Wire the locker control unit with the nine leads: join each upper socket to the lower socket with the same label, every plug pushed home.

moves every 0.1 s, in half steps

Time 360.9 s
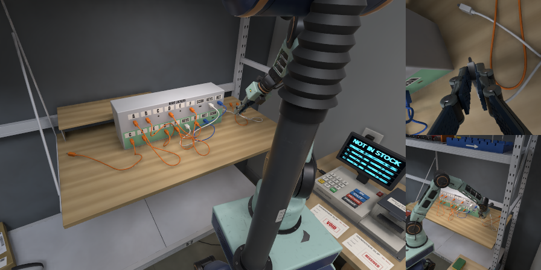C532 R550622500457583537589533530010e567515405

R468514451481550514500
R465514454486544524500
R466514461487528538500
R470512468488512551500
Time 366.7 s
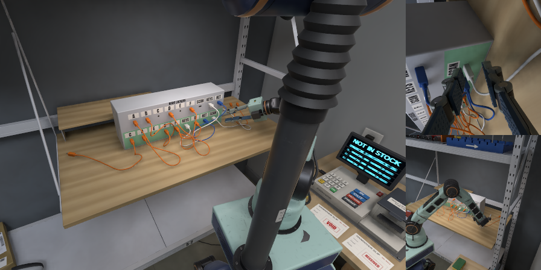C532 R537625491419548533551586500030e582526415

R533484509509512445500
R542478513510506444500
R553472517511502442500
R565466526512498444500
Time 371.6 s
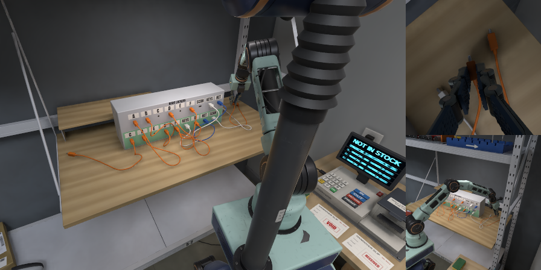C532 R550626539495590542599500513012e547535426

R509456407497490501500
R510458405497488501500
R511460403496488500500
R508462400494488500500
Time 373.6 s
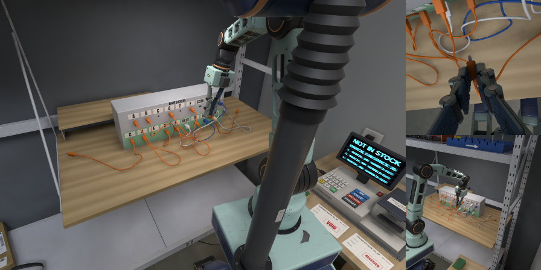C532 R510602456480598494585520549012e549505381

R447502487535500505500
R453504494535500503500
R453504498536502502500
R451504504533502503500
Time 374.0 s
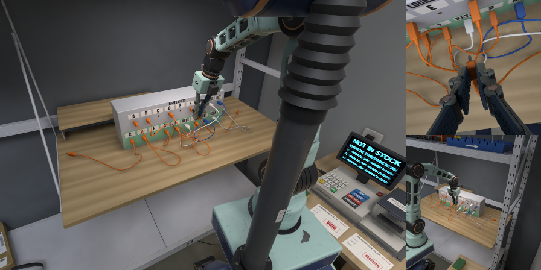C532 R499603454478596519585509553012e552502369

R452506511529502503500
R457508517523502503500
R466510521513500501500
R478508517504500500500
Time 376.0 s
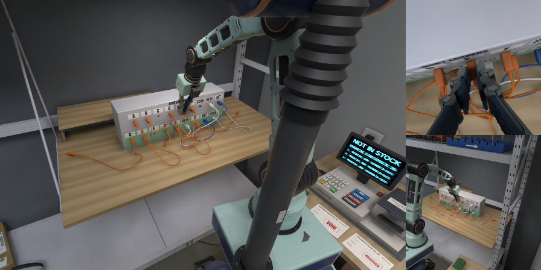C532 R484605467477591534584501553012e545504378

hold
R490502513504500501500
hold
hold
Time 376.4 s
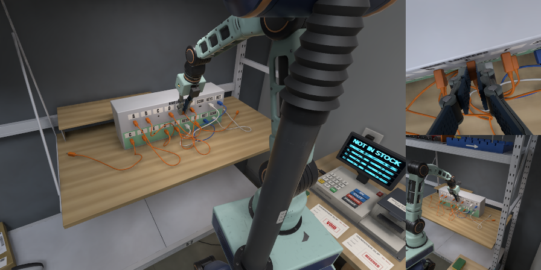C532 R484605467478591534585501553012e544505378

R498502506
R503502499
R503502497
hold
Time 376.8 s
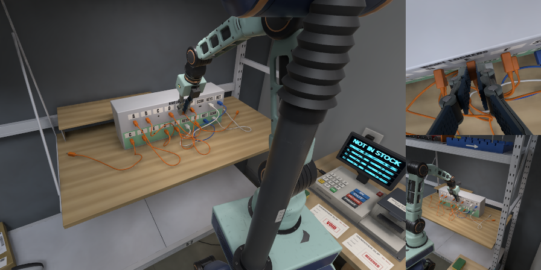C532 R484605467477591536584501554012e545504377

hold
R501500496498500499518
hold
hold
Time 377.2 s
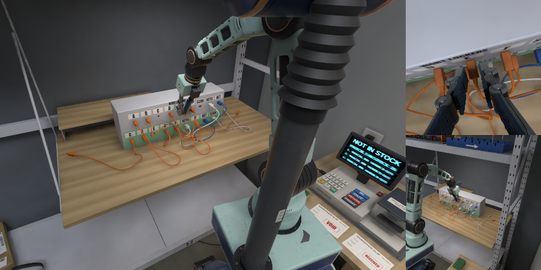C532 R484605466477591535584501553027e545504377

hold
hold
hold
R507494499
R520482493
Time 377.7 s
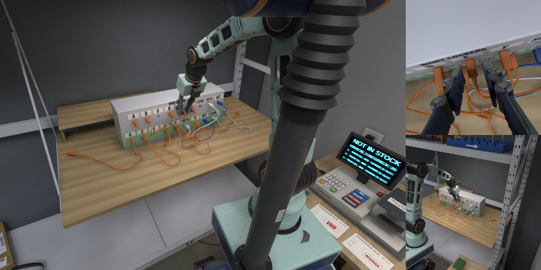C532 R485605466477591535584501553030e546504376

R538472496
R558468506
R575474522
R585480534
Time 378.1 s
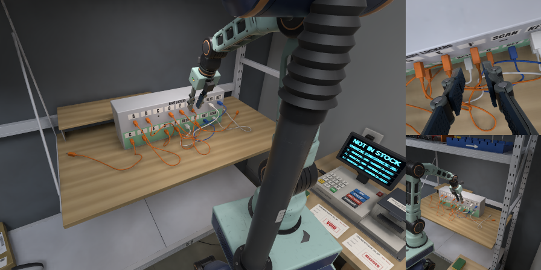C532 R499598468477591535584501554030e551502371

R589488542
R590492549
R591496552
R589498553499500497500
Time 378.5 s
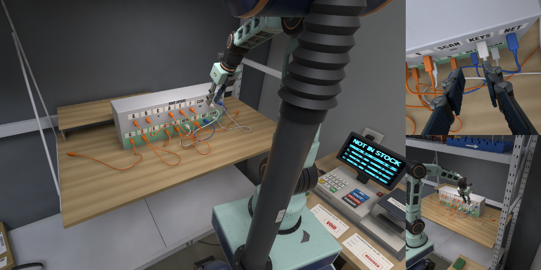C532 R518597478477591535584501554030e553503373

R584500553497500497500
R585502556497502497500
R586506558495504496500
R583508561491504494500
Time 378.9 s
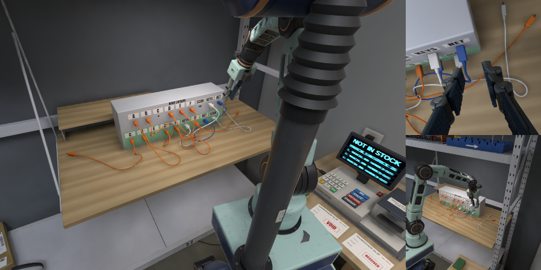C532 R537597490479593531585501553030e554505383

R576512567489504491500
R569516571487502490500
R554524575487502490500
R537534584489504491500
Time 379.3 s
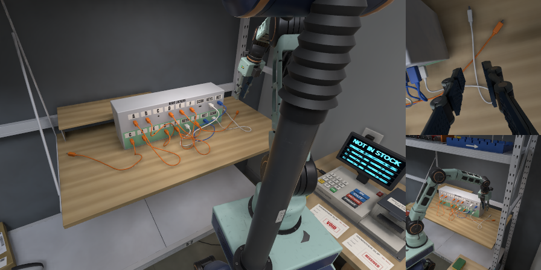C532 R550600504485596522586501551030e554513403

R506542582498506495500e482556583
R474546576509512499500
R456544562517518505500
R454540550524520510500
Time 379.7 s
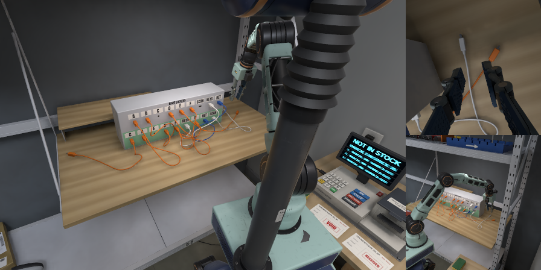C532 R546611521487595528591500543030e551523416

R459538542525520512500
R462536536523518512500
R469536529519512507500
R477534519511506504500
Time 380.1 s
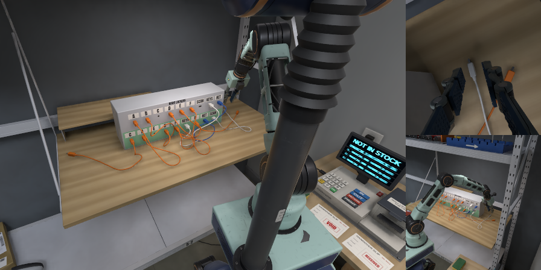C532 R540619529485589542595500533030e548524417

R487524510
hold
R498500499502500501500
hold
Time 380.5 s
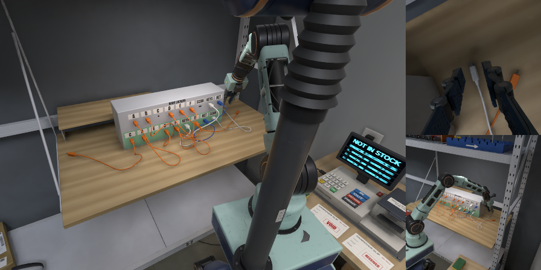C532 R539622530485588544595500532030e548525418

hold
R498502499507500503500
R498506499515498506500
R499510497522496509500
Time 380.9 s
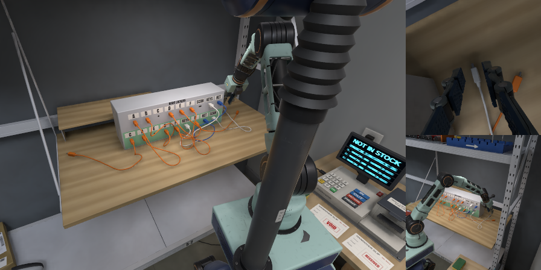C532 R538622529483586549594500533030e550524416

R500512496528496511500
R500512494528496511500
R500514496524496510500
R500518496520496508500
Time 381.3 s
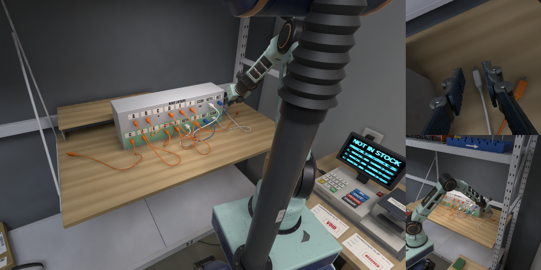C532 R538626528475572565593500536030e567522414

R500520496520496508500
R500518496522496509500
R500516500522496511500
R499522504516498509500
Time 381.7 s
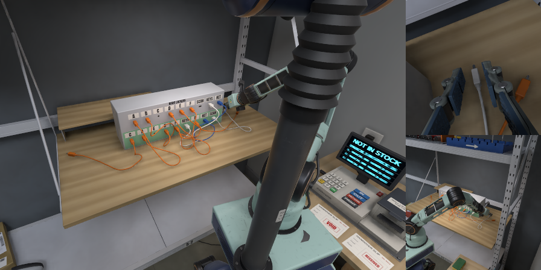C532 R539630528470560574593500537030e595534417

R497530501509498506500
R494528500
R498520499
R498514499
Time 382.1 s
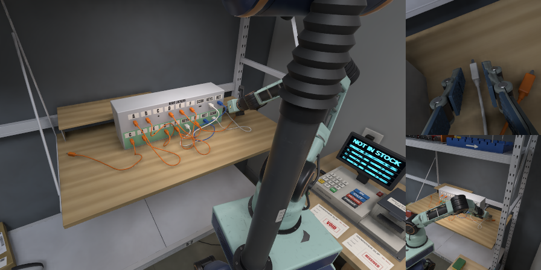C532 R538636528469558576593500538030e603543419

R500510500
hold
hold
R500506500497500501490
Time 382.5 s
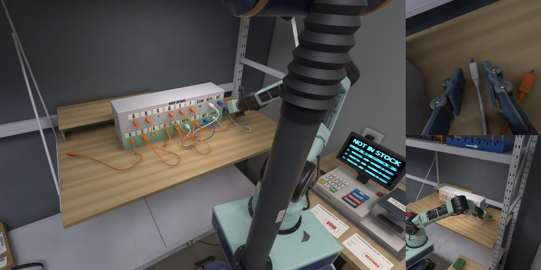C532 R538636528469557576593500538030e603544419

R500506500497500501490
R498506499498500499471
R495506496
hold
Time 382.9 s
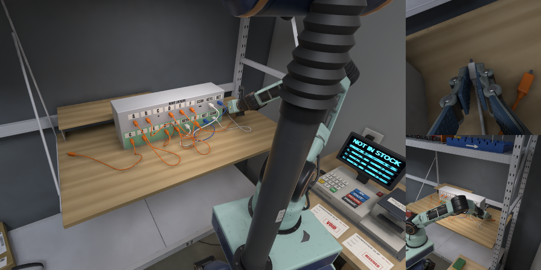C532 R538636528469557576593500538010e603544419

hold
R499500497
R500486496
R506470491498498499500
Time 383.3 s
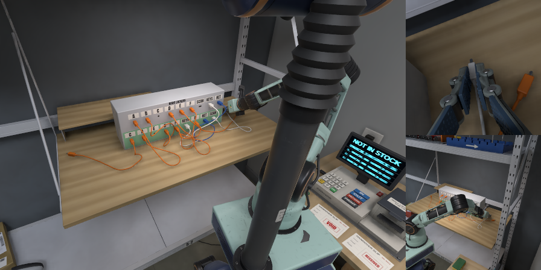C532 R538635528469558576593500538010e602542419

R513454484495496496500
R525448471488492493500
R537442457481486493500
R545442447477484497500
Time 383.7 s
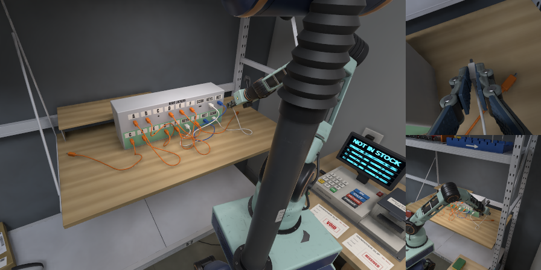C532 R544622520466566567589500545010e594527409

R550446440474486505500
R551452437471490512500
R551460438471494519500
R551462438471496523500
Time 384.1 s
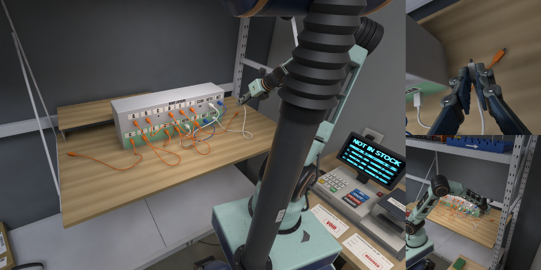C532 R555612506455573551585519549010e590516396

R551466438472496526500
R551468438474498526500
R548468440478502528500
R545468436479504530500
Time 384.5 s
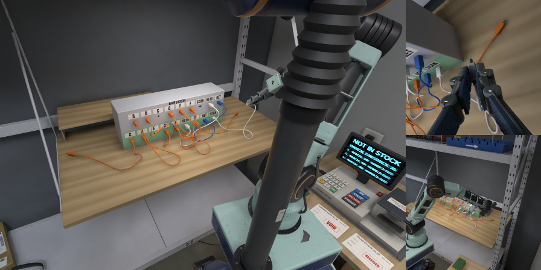C532 R565605493441570539579543543010e594515389

R538470431480504533500
R531472428480504533500
R516474427483504532500
R499480428485506533500
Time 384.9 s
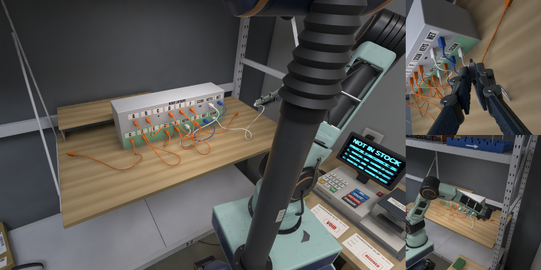C532 R570599477427559534568566533010e598514382

R476488432487508533500
R456496443487508532500
R440504456487508532500
R431508468489508532500
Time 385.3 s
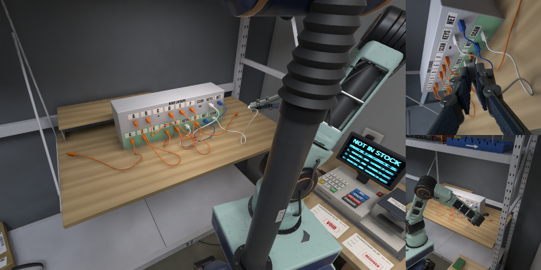C532 R559598466417543535552583522010e598512377

R428512475489508532500
R425514483488508534500
R424518486488508534500
R424518491487506532500
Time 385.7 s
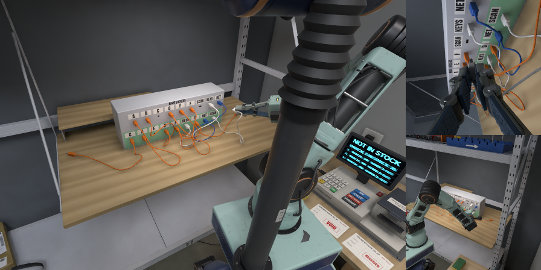C532 R543602463410523538530595513010e604517380

R422518497487506532500
R421518503487506532500
R418522512485504531500
R418524523488504525500
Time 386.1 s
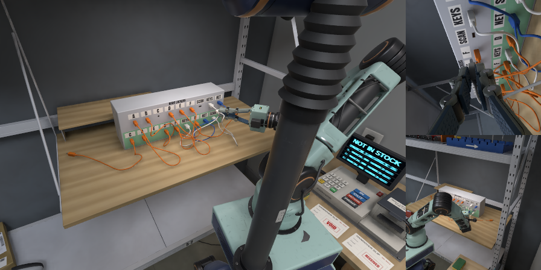C532 R525606465408505539507600503010e615529391

R428524534491502518500e526574569
R442522537496502511500
R462516534499502504500
R480510524
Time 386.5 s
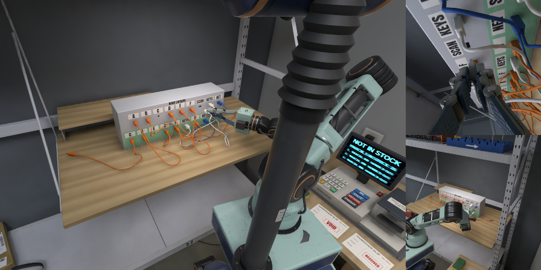C532 R514610472408499540499600500010e618543404

R493504512
hold
hold
hold
R489496517
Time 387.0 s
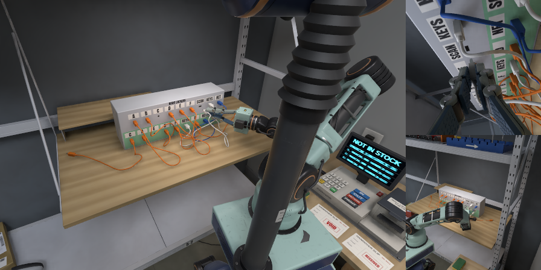C532 R514611473409500541500600500010e618543405

R481494531502498501500
R482496529
R491498518
R493498512
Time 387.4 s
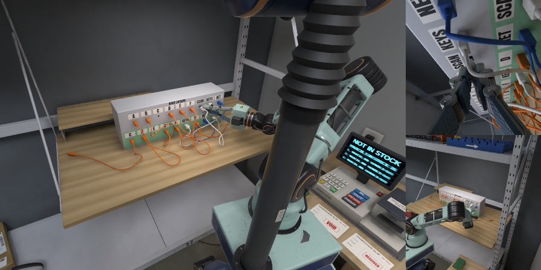C532 R511610478408499539500600500010e616545409

R493500512
R491500511
R492500514
R493500512
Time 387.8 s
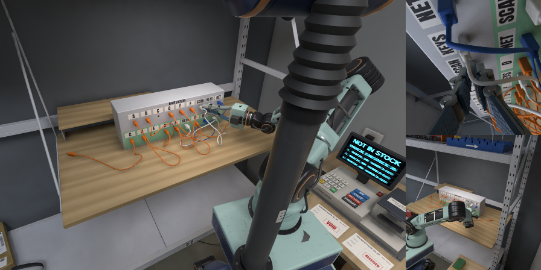C532 R510610480408500539500600500010e615545410

hold
hold
hold
R493500512
R489498517
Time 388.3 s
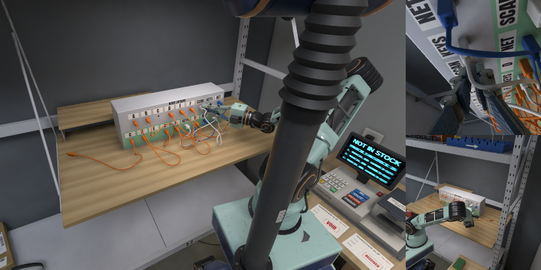C532 R509610481408500539500600500010e614546411

R488498519
R487498523
R484500524
hold
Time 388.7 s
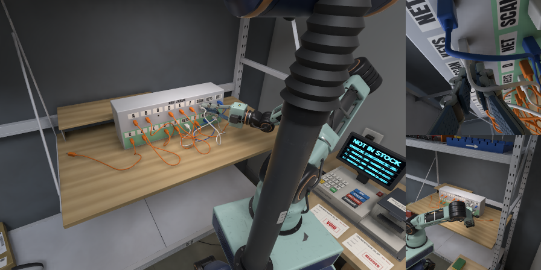C532 R509609481408499538500600501010e614546412

R487502521
hold
R488502519
R494502509
R501502498
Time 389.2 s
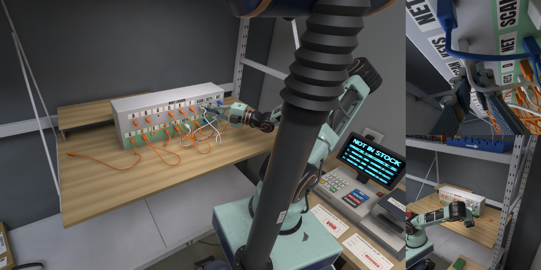C532 R509610481408500539500600500010e614546411

R500498500
hold
hold
R495498507
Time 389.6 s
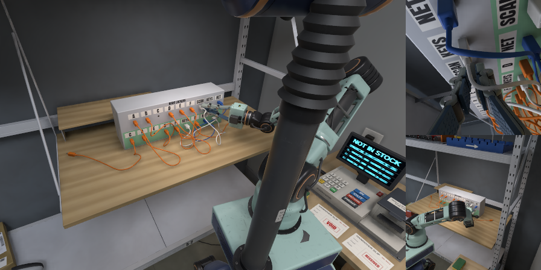C532 R509610481408500540500600500010e614545411

R493496512
R488498519
R487502523502502501500
R484500524
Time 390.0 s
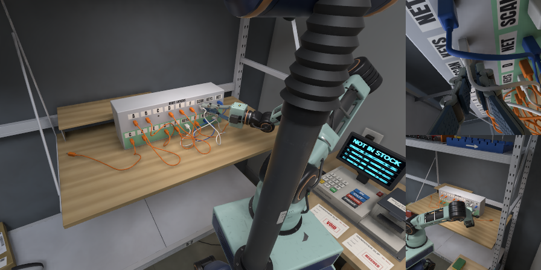C532 R509610481408499538500600501010e614546412

R484500524
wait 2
R487504521
hold
R488504519
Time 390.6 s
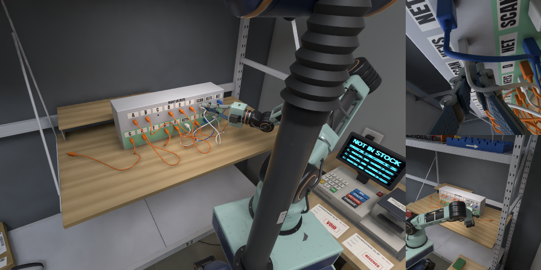C532 R509609482408499538499600501010e614546412

R494504509
R501504498
R500500500
hold
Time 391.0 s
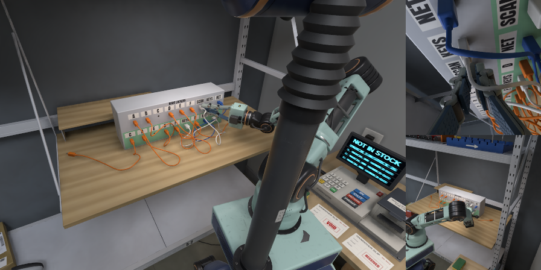C532 R509610481408500539500600501010e614545411

hold
R506498491
R513498479
R518500471
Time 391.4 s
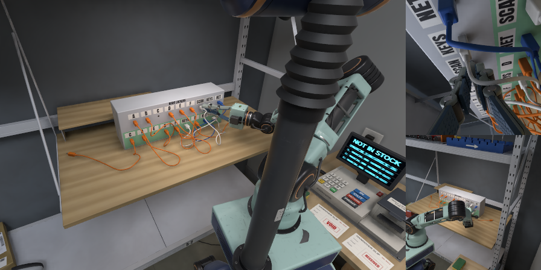C532 R510610479408500540500600501010e615544410

R518500471
R510500487
hold
hold
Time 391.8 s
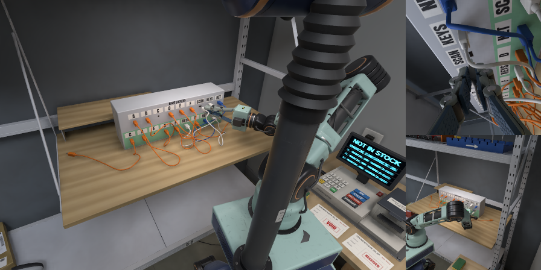C532 R512610476408499540500600501010e616543407

R493502506
R488504514
R487502516500502500500
R490500513
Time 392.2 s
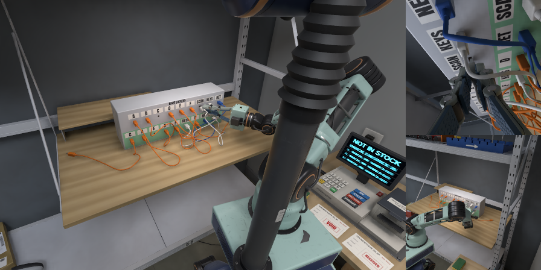C532 R510610479408499540500600501010e615545409

R493500512
R492502514e499508508
R489502517e499508508
R487502516e496504509
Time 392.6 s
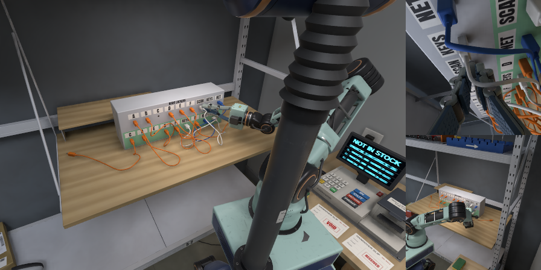C532 R509610480408499540499600501010e615546411

Re495502507
hold
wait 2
R488500513
R486500518
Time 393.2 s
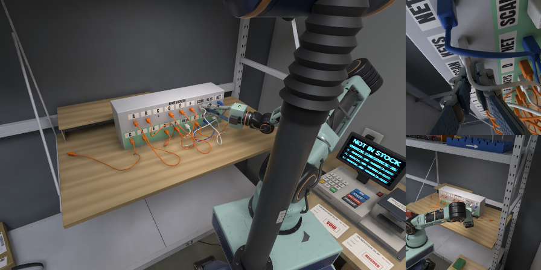C532 R509610481408499540500600501010e615546411

R483502521
R481502525
R481502525
hold
